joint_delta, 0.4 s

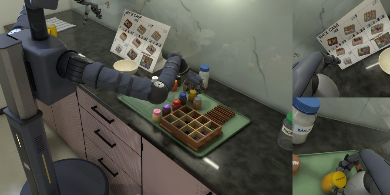R joints 62 65 -64 92 42 -85 80, 575 -480 65, -1 0 -100, 58 -81 0, 28, tips 15 26 124, 24 69 125, 6 69 125, -10 40 64, -21 40 57. L joints 107 44 -70 116 80 -102 69, 479 149 333, 0 0 -100, -100 0 0, 96, tips 15 12 123, 21 -106 124, 4 -106 125, -13 -107 122, -28 -104 102. Torso joints 633. Base. Camera -621 -1148 960, 63 52 -57, 64 -77 0

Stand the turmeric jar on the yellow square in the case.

R545506530512525446458485t501516495i499491498m500490497r500500496l500500497 B500500500
